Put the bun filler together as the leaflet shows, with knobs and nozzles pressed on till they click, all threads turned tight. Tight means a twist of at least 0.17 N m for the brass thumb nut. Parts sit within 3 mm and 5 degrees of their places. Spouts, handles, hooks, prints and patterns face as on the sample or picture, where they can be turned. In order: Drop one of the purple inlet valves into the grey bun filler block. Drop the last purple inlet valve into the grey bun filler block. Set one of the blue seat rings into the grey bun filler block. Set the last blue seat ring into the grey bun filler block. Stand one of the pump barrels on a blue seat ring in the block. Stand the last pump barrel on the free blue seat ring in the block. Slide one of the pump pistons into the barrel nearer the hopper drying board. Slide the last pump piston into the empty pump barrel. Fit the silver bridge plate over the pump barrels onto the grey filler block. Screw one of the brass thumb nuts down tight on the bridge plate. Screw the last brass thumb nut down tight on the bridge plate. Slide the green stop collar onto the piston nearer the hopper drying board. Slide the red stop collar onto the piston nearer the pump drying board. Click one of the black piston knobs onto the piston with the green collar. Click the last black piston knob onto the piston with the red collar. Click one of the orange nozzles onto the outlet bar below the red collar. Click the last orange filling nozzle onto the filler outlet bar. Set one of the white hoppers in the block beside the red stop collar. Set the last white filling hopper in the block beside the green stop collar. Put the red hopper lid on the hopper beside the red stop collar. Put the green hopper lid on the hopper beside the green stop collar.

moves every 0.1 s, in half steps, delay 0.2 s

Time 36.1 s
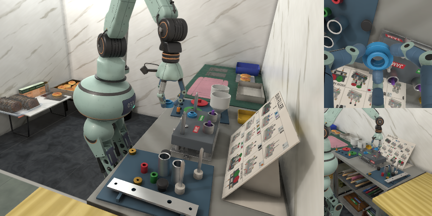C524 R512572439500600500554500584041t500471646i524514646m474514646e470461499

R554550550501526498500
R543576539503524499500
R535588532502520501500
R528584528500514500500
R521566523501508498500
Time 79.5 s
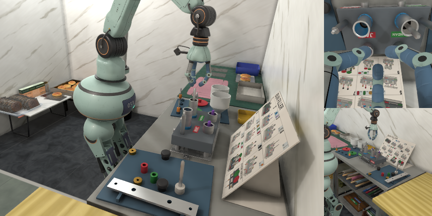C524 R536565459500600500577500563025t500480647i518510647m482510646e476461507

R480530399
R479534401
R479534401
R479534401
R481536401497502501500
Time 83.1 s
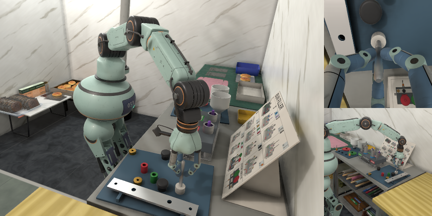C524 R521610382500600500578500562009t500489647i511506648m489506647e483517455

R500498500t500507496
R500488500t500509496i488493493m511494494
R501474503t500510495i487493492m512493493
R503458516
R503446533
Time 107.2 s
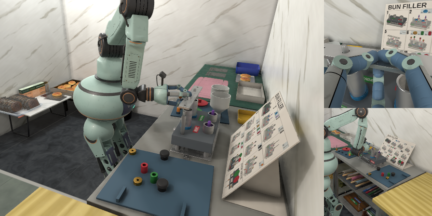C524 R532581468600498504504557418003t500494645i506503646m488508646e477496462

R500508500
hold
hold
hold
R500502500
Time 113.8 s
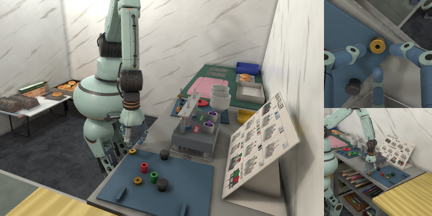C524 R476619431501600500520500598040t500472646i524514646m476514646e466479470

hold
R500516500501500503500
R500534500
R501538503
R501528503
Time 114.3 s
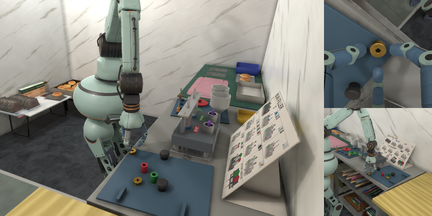C524 R476624431500600500520500598040t500472646i524514646m476514646e468482468

R499514502
hold
R500502500
hold
Rt500505500i496498500m504498500
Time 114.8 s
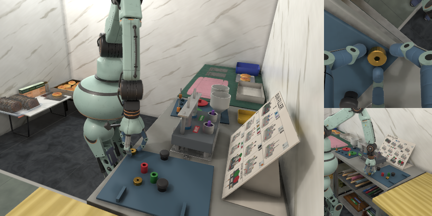C524 R476627431500600500520500598040t500472646i524514646m476514646e469485466

Rt500509500i492496500
R501502498t500504500i495497500m504498500
Rt500504500i497498500m504497500
Rt500503500i497498500m504497500
Rt500501500i499500500m501499500
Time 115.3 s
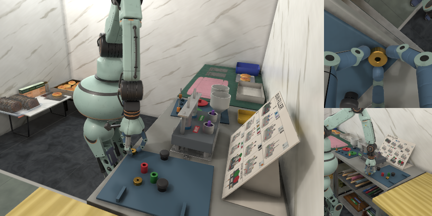C524 R476627431500600500520500598028t500478646i519511646m480512646e469485466

Rt500503499i494497498m505497498
Rt500506497i491495495m509495495
R502498501t500507497i491495496
R502488501t500507497i491495496m509495495
R501474503
R508458512m509495497
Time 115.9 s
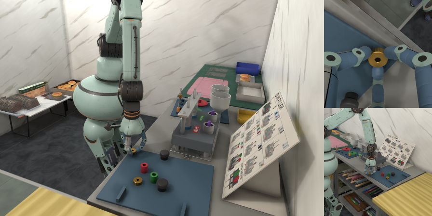C524 R477627431500600500520500598023t500480646i517509645m482510646e469484466

R522442521500496500500t500507497m509495496
R539432538500488500500t500508497i490495496m511494496
R551430551500480500500t500509496i488494495m512493494
R558432556502472501500t500510496i488494494
R556436555502468501500
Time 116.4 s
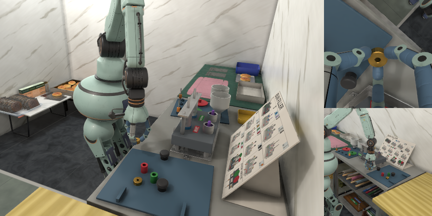C524 R483612437500600499514501599023t500481646i516509646m483510646e470472480

R556436555500464500500t500509496
R556436555501464498500
R554438554503464499500
R555438553502464501500
R557438553502464501500
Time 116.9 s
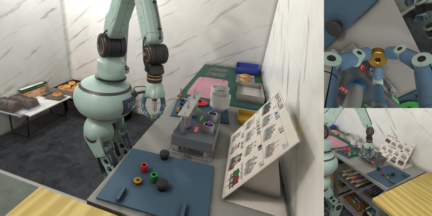C524 R498594452500600499483501599022t500481645i516509646m482510646e470462498

R555438553503466499500
R555438553503466499500
R555438553501466498500
R555440553501464498500
R556440555502464501500
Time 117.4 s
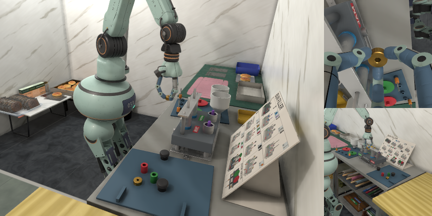C524 R514577467500600500451500587022t500481645i516509646m482510646e466456513

R557450558502466501500
R564462562503464499500
R568488564501466498500
R568516564500468500500
R565540561502474501500
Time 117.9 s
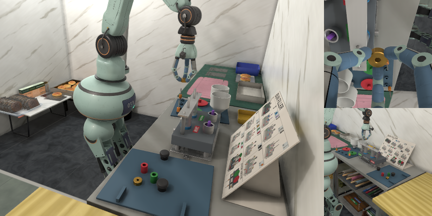C524 R530564483500600500424500565022t500481645i516509646m482510646e467455519

R558554556503482499500
R542548541501490498500
R527536529
R513520516
hold
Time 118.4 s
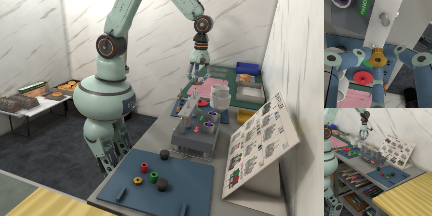C524 R546575498500600500414500550022t500481645i516509646m482510646e480460520

hold
Rm512492493
R501502498
R501514498
R499526497
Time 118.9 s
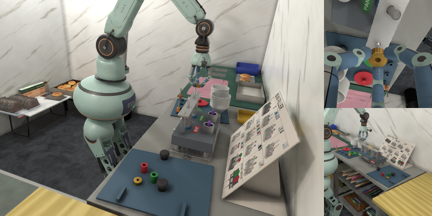C524 R546576499500600500414500551022t500481646i516509646m482510646e481461520

R496528499
R498526499
R500520500
R500514500
R500508500
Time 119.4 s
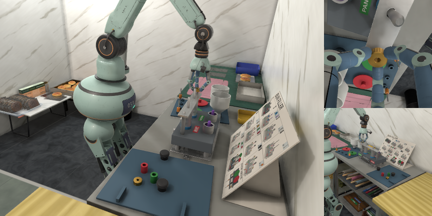C524 R546583499500600500414500551022t500481646i516509646m482510646e485463518

hold
hold
R497500501500530500500i489495495m512493494
R497500501500562500500t499508497i490495496m512494495
R497500501500586500500
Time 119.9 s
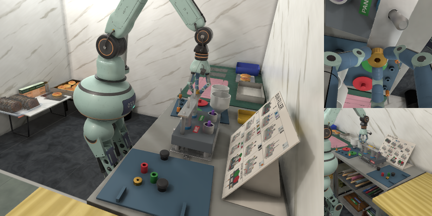C524 R546584499500600500415500553022t500481646i516508645m482509646e485463518

R497500501500598500500i491496496m511494495
R497500501500606500500t499508497
R499500502500606500500t499508497
R499500502500606500500t499508497m511494495
R500500500502606501500
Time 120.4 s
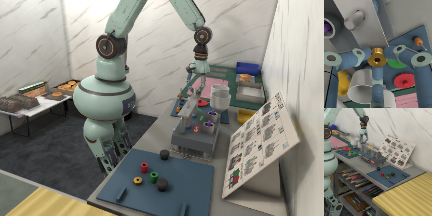C524 R546584499501600500488500599022t500481646i516509646m482509646e485463519

R500500500502608501500
R500500500500606500500
R500500500500608500500
R500500500500608500500
R500500500500608500500
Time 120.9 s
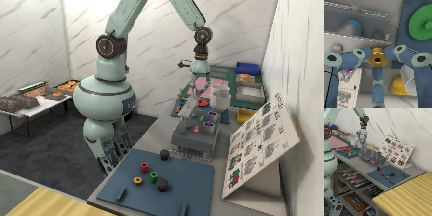C524 R546584499500600500577500564022t500481646i516509646m482510646e485463519

R500500500500608500500
R500500500500610500500
R501500498500606500500
R501500498500606500500
R501500498500606500500
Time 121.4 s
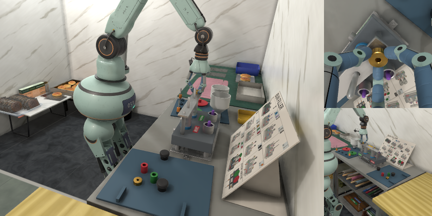C524 R546584499500600499594500467022t500482646i516509646m482511646e485463519

R501500498500606500500
R499500497500608500500
R499500497500606500500t499507497i491497496
R499500497500608500500
R499500497500610500500
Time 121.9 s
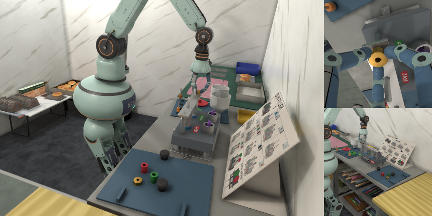C524 R547584499499600500522500402022t500481646i517509646m483510646e486463518

R499500497500608500500
R497500497500608500500
R497500497500608500500
R496500499500606500500
R496500499500604500500t499506498i493498498m508495497
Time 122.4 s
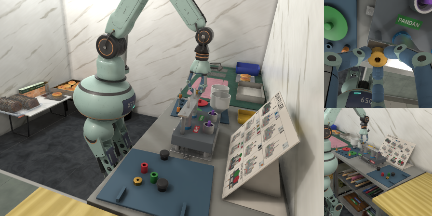C524 R547585499500600501428500431023t500480646i517508646m483510646e486463518

R498500499500592500500t500502499i498499499m503498499
R498500499500570500500t500499500i501501500m499501500
R498500499499512502500t500497500i503502500m498502500
R500498500499456502500t500497500i503502500m498502500
R500496500500420500500
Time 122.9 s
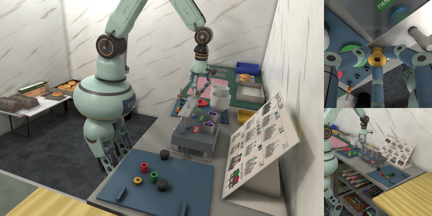C524 R546584499500600501400500501025t500479646i517508646m481510646e485463518

R501494503501402498500
R501496503501396498500
R500500500498396499500t500499500i501501500m499500500
R500500500498396499500i501502501m499501500
R499500502500396500500
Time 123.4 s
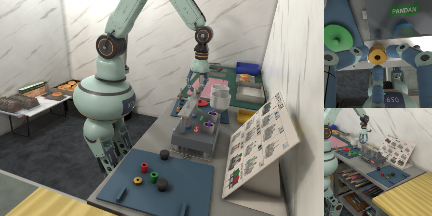C524 R546584499500600501431500427030t500476646i520510646m480512646e485463518

R500500500502396501500i501502501
R500500500500396500500i501501500
R500500500500394500500
R500500500500396500500
R500502500500394500500
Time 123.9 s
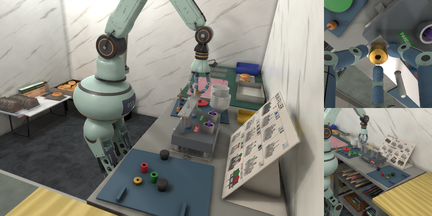C524 R546584499500600500523500403033t500475646i521512647m479512647e485463518

R500500500500396500500
R500500500500396500500
R500500500500394500500
R500500500500394500500
R500500500500396500500
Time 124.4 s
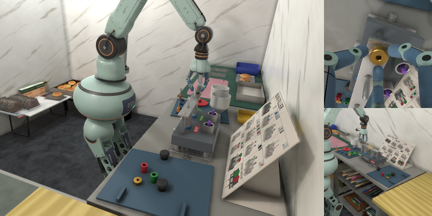C524 R546584499500600500594500467034t500475646i522513646m479513647e485463519

R500500500500396500500
R500500500500394500500
R500500500500396500500
R500500500500396500500
R500500500500396500500
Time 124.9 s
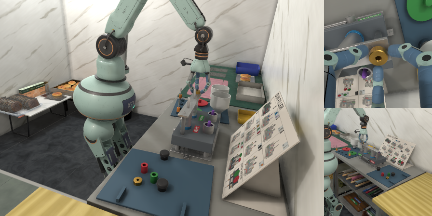C524 R546584499500600500578500562034t500475646i522513646m479513647e485463518

R500500500498396499500
R500502500498396499500
R500504500500394500500
R500506500500396500500
R500504500500398500500t500505500i496497500m504497500
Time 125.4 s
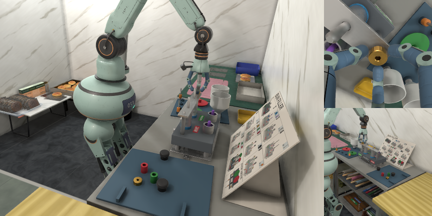C524 R546584499500600500480500598034t500475646i522513646m479513647e485463518

R500502500500410500500
R500500500500428500500
R500500500500460500500t500499500i496498500m504498500
Rt500499500i496498500m501500500
Ri498499500
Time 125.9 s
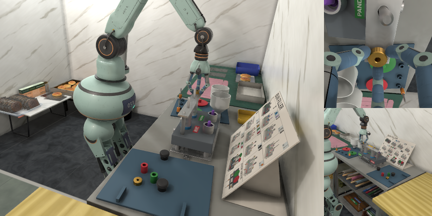C524 R546585499500600500421500561026t500479647i518510647m481510647e485463518

Rt500505499i496498498m505498498
R500500500500504500500t500508498i492496496m509495496
R500500500500528500500t500507497
R500500500500558500500
R500500500500584500500
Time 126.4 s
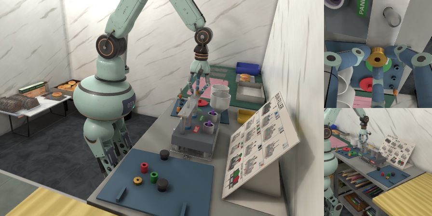C524 R546585499500600500422500563023t500480647i517509647m483510647e485463518

R500500500500598500500t500506498i492496496m509495496
R500500500500604500500i491496495m510494495
R500500500500606500500t500508497i489495495m511493494
R500500500500604500500
R500500500500606500500i489495495
